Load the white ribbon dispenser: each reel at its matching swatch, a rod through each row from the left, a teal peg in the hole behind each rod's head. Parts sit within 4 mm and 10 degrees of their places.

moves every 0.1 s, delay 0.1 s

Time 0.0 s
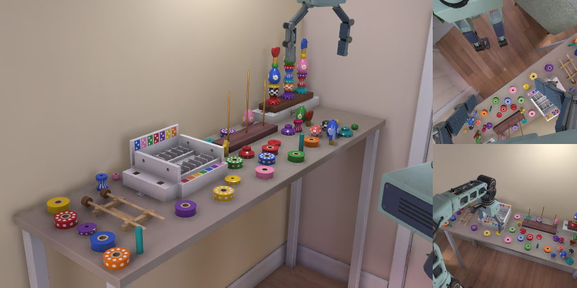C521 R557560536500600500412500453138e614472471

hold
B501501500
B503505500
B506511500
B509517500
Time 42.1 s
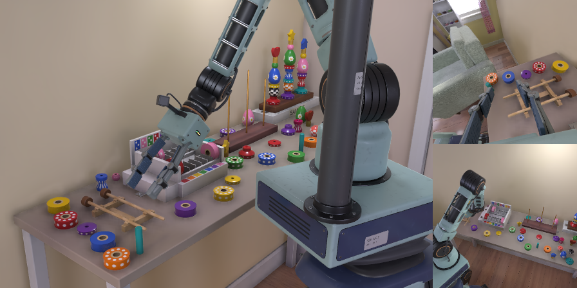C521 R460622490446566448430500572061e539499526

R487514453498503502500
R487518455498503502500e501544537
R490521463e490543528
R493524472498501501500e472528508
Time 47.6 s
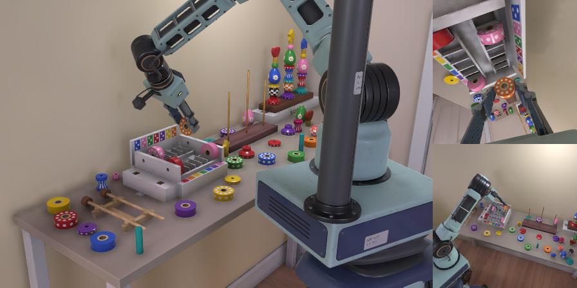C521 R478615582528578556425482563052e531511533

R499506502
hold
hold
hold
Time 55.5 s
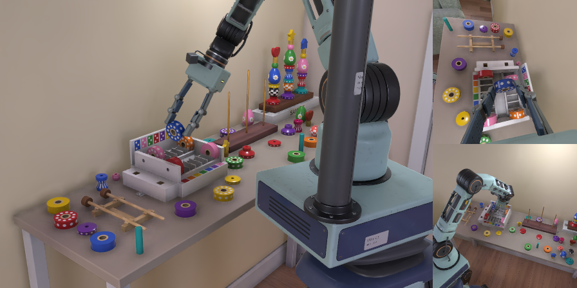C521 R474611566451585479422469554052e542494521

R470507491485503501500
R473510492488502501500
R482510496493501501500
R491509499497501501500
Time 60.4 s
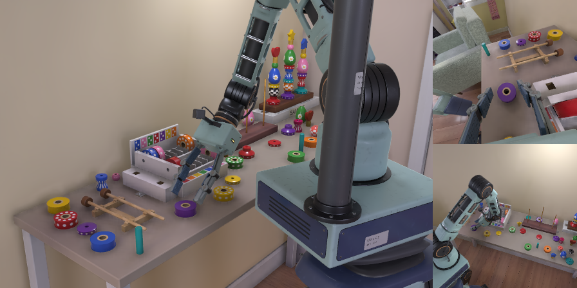C521 R484637519455571446423500564066e540507533

R500514500
R499511500
R500507500501500500480
R500503500
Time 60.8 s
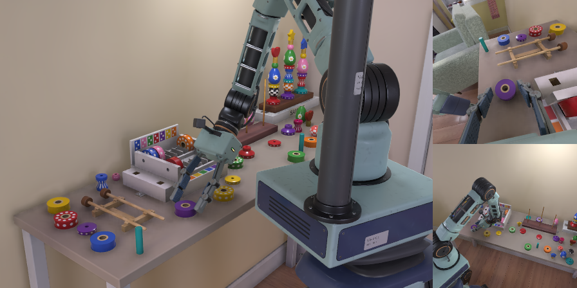C521 R484643519455571446423500564066e539512537

R500501500
R500501500
hold
hold
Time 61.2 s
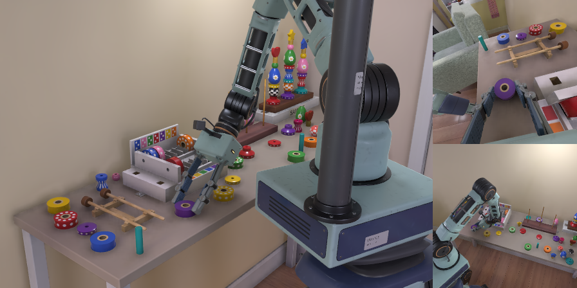C521 R484644519455571446423500564052e539512537

hold
hold
R500494500
R500486500
R499478501504500496500
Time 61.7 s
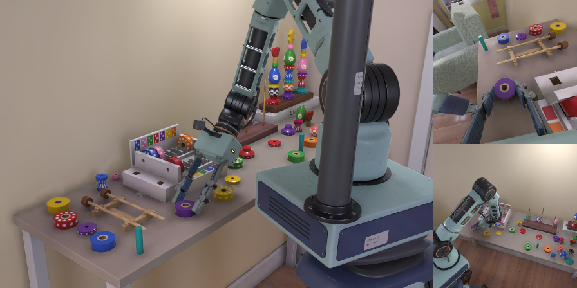C521 R484643519455571446423500564051e539511536

R500474502508500493500
R500474505511499490500
R501476508513499488500
R501479511513500488500
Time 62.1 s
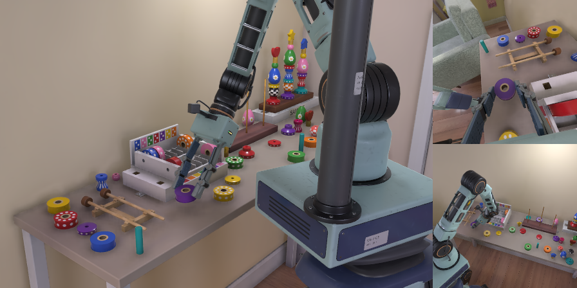C521 R484631520464583457423500564051e535494518

R501481513513500489500
R501483516513500488500
R501485518514500488500
R502487519514500488500
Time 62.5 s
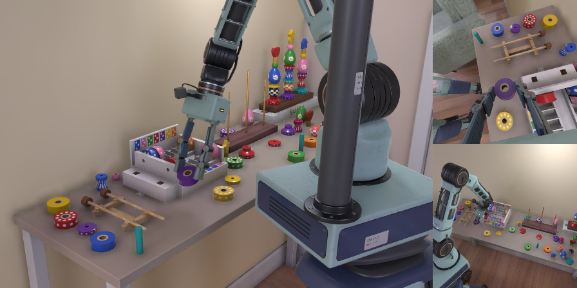C521 R484624526477593472423500564051e532487506

R503489520514500488500
R502491520513500488500
R502492521514500488500
R503494521514500488500
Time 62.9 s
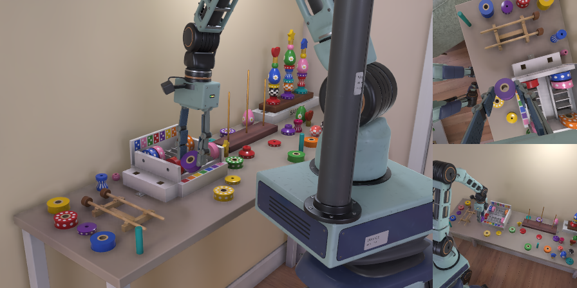C521 R485619534494600493423500564051e527484494

R503495521514500488500
R503496521514500488500
R503497521514500488500
R503497521514500488500
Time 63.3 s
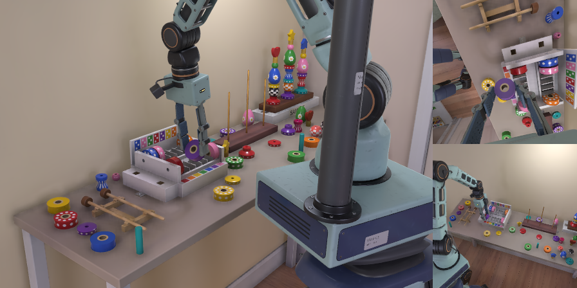C521 R486616543511598514423500564051e519485487

R503497522514500488500
R503497522514500488500
R504498522514500488500
R503499521514500488500
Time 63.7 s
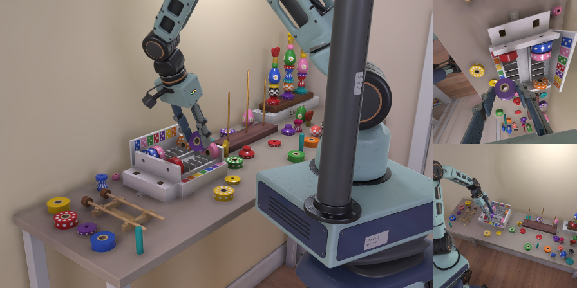C521 R487614554530589536423500564051e505493479

R504500522513500488500
R503503521512499490500
R503507519510499492500
R503516512506500495500
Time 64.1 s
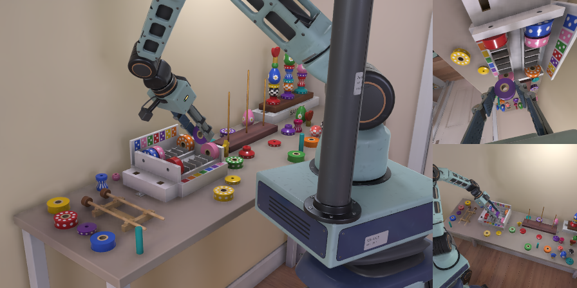C521 R488615564542574552423500564051e493505474

R502523506503500498500
R501520502
R499512500
R500507499
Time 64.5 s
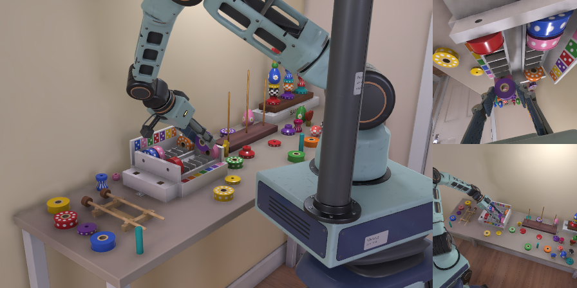C521 R489623566545570555423500564051e488512474

R500504500
hold
hold
R500500500
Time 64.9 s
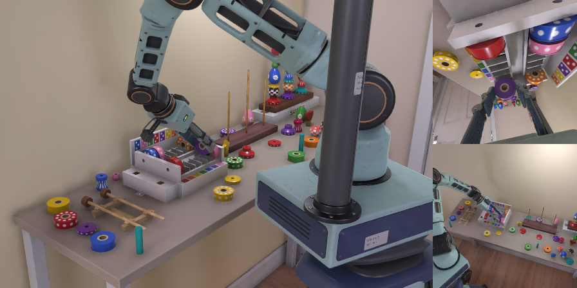C521 R489625566545571555423499564051e487512474

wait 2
R500504500
R499508499
R499512500
R500514500
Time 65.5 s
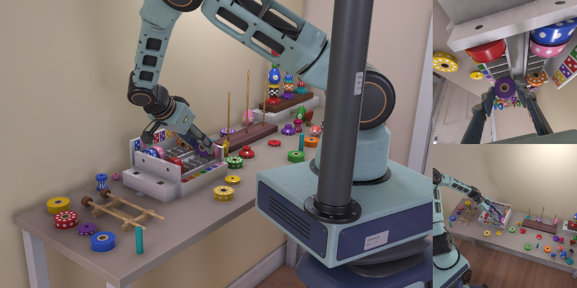C521 R489626566545571555423500564051e487514474

R501511500
R500507500499500500510
R500503500499500500505
hold
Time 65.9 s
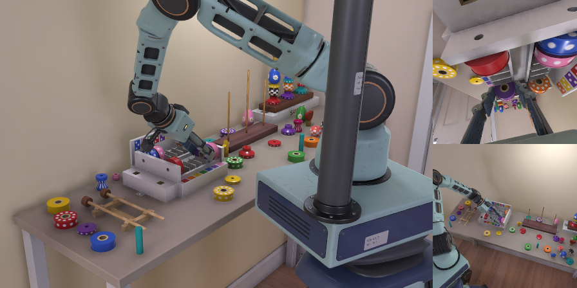C521 R489631566545571554423500564051e485517475

hold
hold
hold
R500499500
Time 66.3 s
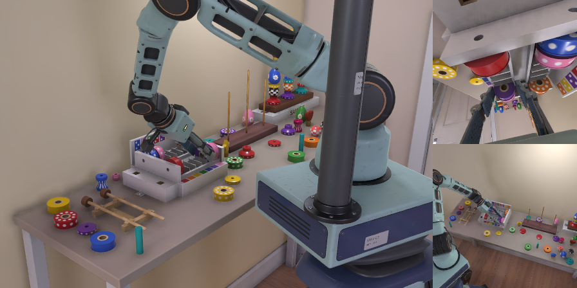C521 R489631566545571554423500564057e485517475

R500492500
R500484500
R504476502
R510473506
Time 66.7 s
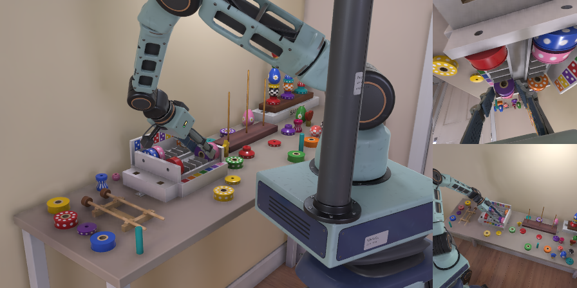C521 R489628566545571554423500564057e486514475

R523478516
R536488525500500500513
R544497530
R544502530
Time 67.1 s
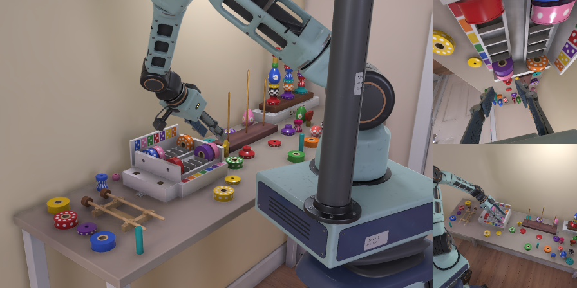C521 R498619573545571554423500564059e492507478

R545505530
R545506530
R545507530
R544507530
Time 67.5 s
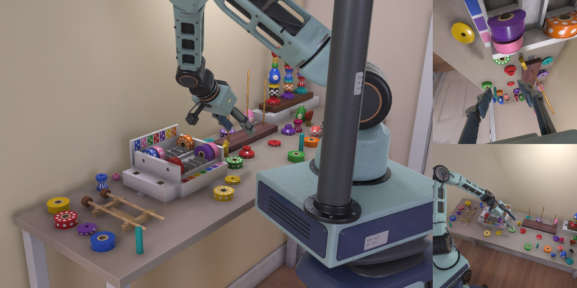C521 R518621587545571554423500564070e494508488

R545506530
R544506530501500500500
R544506530
R544506531
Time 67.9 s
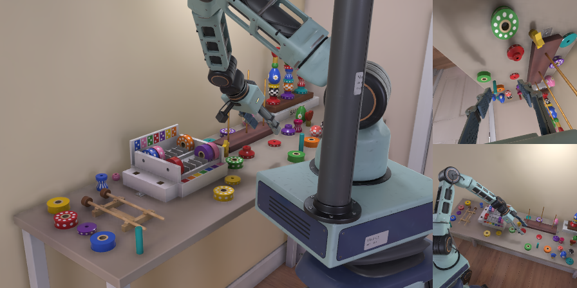C521 R540624603545571554423500564070e497513505

R544506531
R544507530
R544509529
R543511529
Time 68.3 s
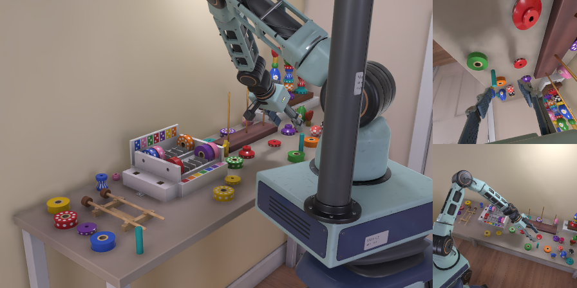C521 R556627615545571554423500564070e503517517

R538515526
R531517521
R518515513
R507511505
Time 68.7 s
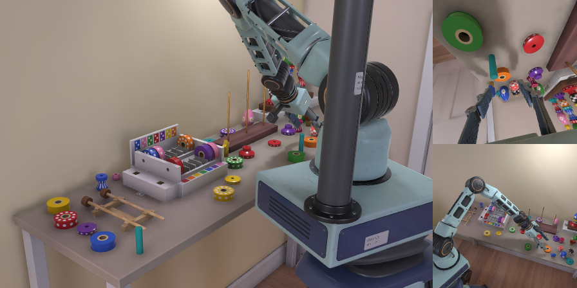C521 R573633627545571554423500564070e513524531

R501507501
R501504501
hold
hold
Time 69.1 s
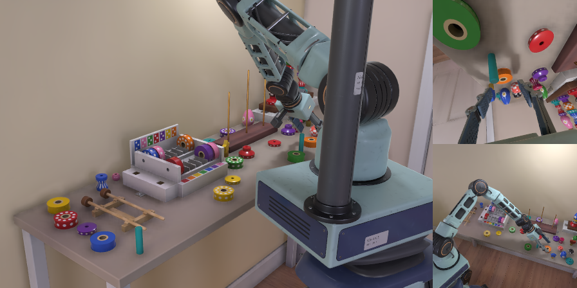C521 R575637628545571555423499564070e513528533

hold
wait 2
R500505500
R500510500
R500514501
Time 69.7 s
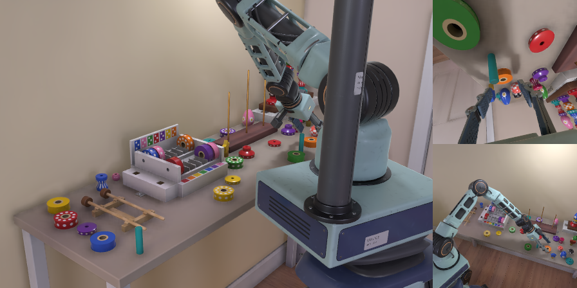C521 R575637628545571555423499564070e513528533

R500514501
R500511500
R500507499500500500477
hold
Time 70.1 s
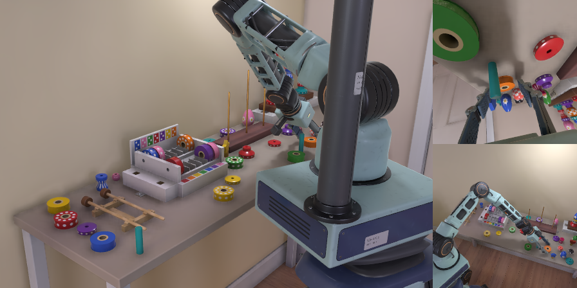C521 R575643629545571555423500564070e512534535

R500501500
hold
hold
R499493500
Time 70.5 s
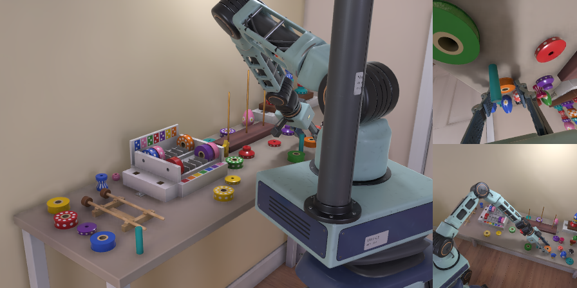C521 R575644628545571555423500564052e511535535

R499485500
R500473500
R499465498
R491467493498500501500e516460488
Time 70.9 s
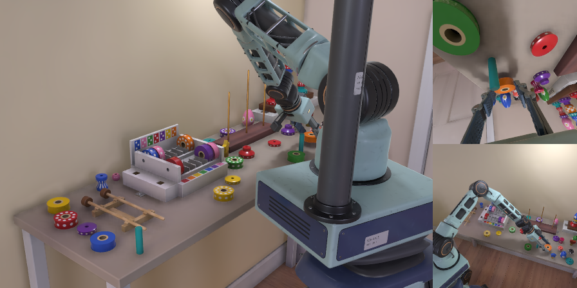C521 R575635628545571555423499564051e514525532

R482476486496500503500e520459487
R472485480492501507500
R465489474488501510500
R462489473486500512500
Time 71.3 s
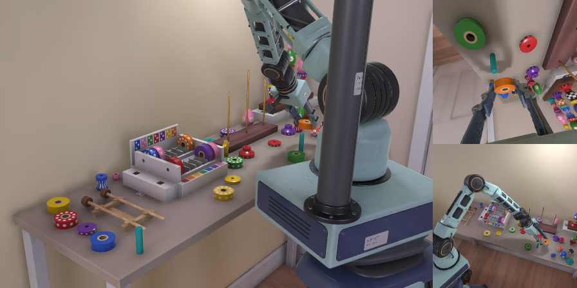C521 R568626622541576550423500564051e522511528

R461491473485499513500
R461492473485500514500
R461492473485500514500
R461493472485500513500
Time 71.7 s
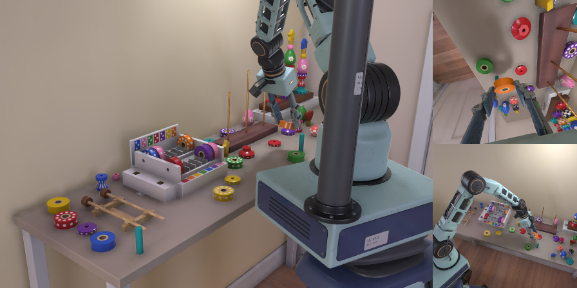C521 R549621609524592530423500564051e544496524

R461494472485500513500
R460494472485500513500
R461494472485500513500
R461494473485500514500e516503507
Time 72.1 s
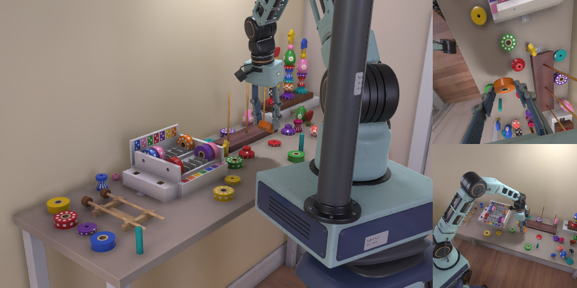C521 R533618596507599509423500564051e550494524

R462495473485500514500e515506509
R462495473485500513500e510507509
R461495471485500513500e507509510
R460495472485500513500e507510511
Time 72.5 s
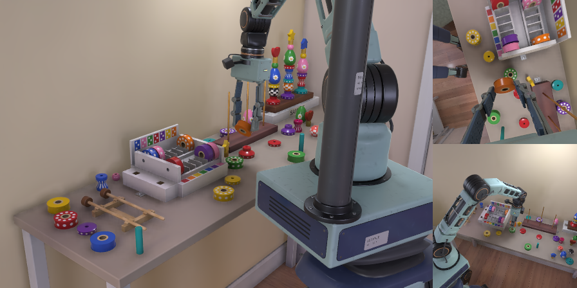C521 R518615585491599490423500563051e554496526

R462495473485500513500
R461496472485501513500
R461496472485501513500
R461497472485500513500
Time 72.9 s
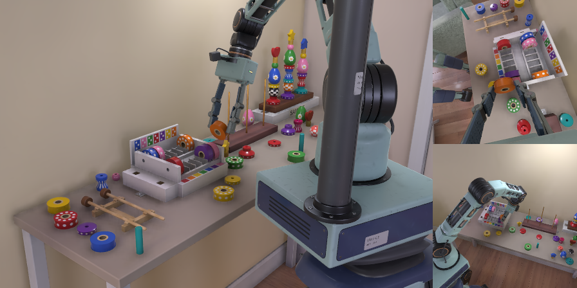C521 R499613570472590466423500564051e556502532

R461499472486500513500
R463505473488500511500
R466511474490500509500
R477520483493500506500
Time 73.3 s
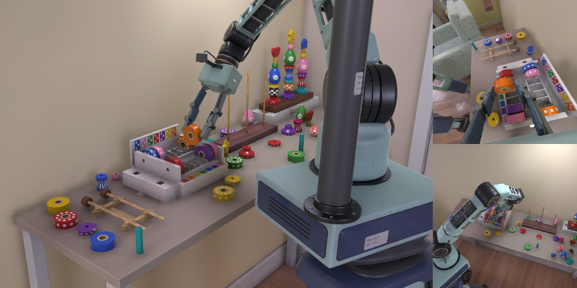C521 R485613559459577450423500563051e556507537

R490526492
R498523498
R500515500
R500507501
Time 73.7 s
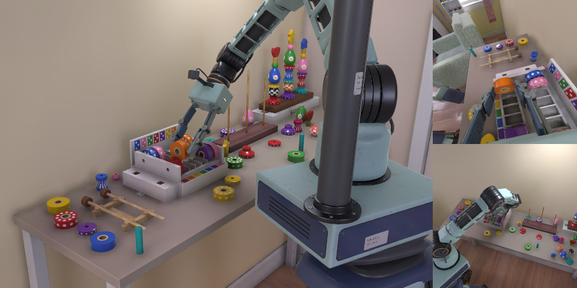C521 R479622554455571445423500563051e554515542

R500504500
hold
hold
hold
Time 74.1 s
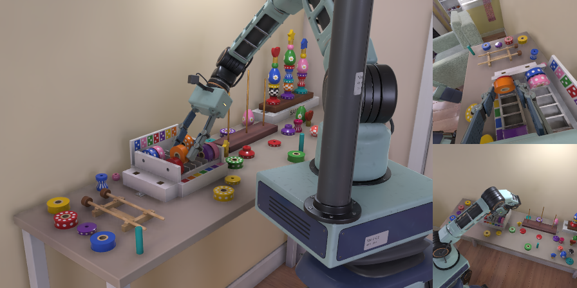C521 R479625554455571446423500563051e554517543

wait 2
R501503501
R501508501500501500500
R500513501e504510506
R500514500e503511506
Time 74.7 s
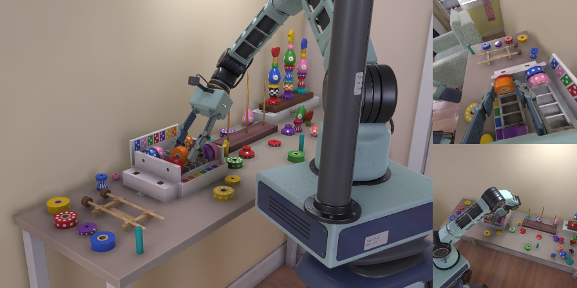C521 R479626555455571446423500564051e554518544

R500511500e500508504
R500507500500500500510e499504502
R500503500500500500506
hold
